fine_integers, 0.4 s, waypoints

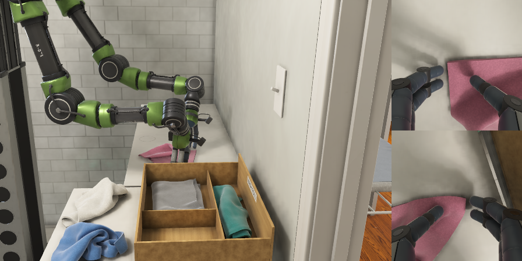R 539 -210 26, 1 3 -100, -37 -93 -3, 39, tips 0 -29 146, 12 28 147, -12 28 147. L 579 0 25, -1 -3 -100, -31 -95 3, 39, tips 0 29 145, 12 -28 147, -12 -28 147. Base. Camera 494 -1484 602, 7 94 -32, 100 -7 1
53937,-21027,2591,-30544,5876,-19,3924,0,-2874,14562,1151,2755,14669,-1152,2766,14659,57901,-2,2545,30725,-4858,-59,3922,0,2860,14546,1151,-2780,14665,-1152,-2764,14685,0,0,0

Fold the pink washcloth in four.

54007,-21064,1828,-30551,5855,-38,3921,0,-2921,14581,1151,2737,14662,-1151,2740,14651,57916,-16,1849,30707,-4856,-52,3940,0,2858,14541,1151,-2745,14658,-1152,-2829,14677,0,4,2
